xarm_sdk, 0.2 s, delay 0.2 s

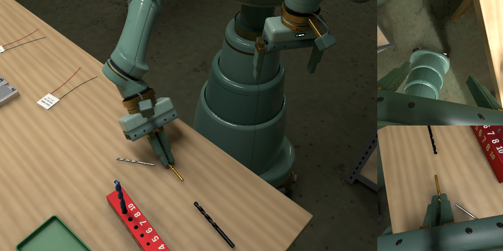R 439 -325 836, 57 29 -77, 44 -90 -1, 4. L 344 -54 966, 0 0 -100, 0 -100 0, 110. Camera 905 -357 1502, -63 11 -77, 17 99 0
right.set_servo_cartesian([438.6, -325.5, 835.7, -179.1, -39.7, 25.2])
right.set_gripper_position(34)
left.set_servo_cartesian([343.7, -53.6, 965.9, 179.9, -0.2, 0.0])
left.set_gripper_position(850)

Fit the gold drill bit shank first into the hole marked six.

right.set_servo_cartesian([441.5, -323.5, 849.8, -178.7, -34.7, 30.6])
right.set_gripper_position(0)
left.set_servo_cartesian([344.1, -53.3, 965.9, 179.9, -0.2, 0.0])
